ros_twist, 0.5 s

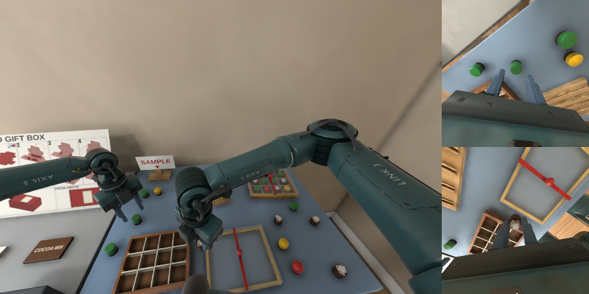R 313 14 92, 0 -1 -100, -71 -70 0, 26. L 448 244 62, -9 -9 -99, 71 -70 0, 44. Base. Camera 117 -12 518, 83 -11 -55, -13 -99 0

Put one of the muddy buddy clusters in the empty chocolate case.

right_twist: {linear: {x: 0.002, y: 0.118, z: -0.027}, angular: {x: 0.00, y: 0.00, z: 0.00}}
right_gripper: {position: 0.021}
left_twist: {linear: {x: 0.000, y: 0.000, z: -0.001}, angular: {x: 0.00, y: 0.00, z: 0.00}}
left_gripper: {position: 0.044}
cmd_vel: {linear: {x: 0.000, y: 0.000}, angular: {z: 0.000}}
